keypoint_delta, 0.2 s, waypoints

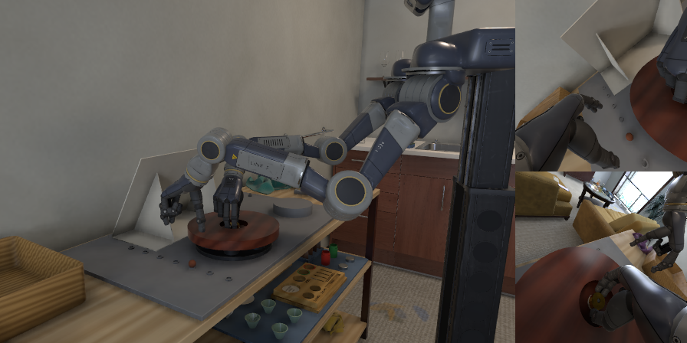R -67 376 1055, 0 100 0, -20 0 -98, 29, tips 15 22 124, 24 67 125, 6 66 125, -10 41 66, -21 39 60. L -179 318 894, 0 100 0, 85 0 -53, 92, tips 15 7 124, 24 -101 126, 6 -101 125, -10 -40 66, -22 -39 60. Base. Camera 455, 0 20 98, 100 -1 0

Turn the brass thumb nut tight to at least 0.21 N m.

R501501500503500487497500515t501511498i499496499m500496498r500500497l500500498 L501500500503499498495500502t500500500i500500500m500500500r500499500l501500499 B500500500
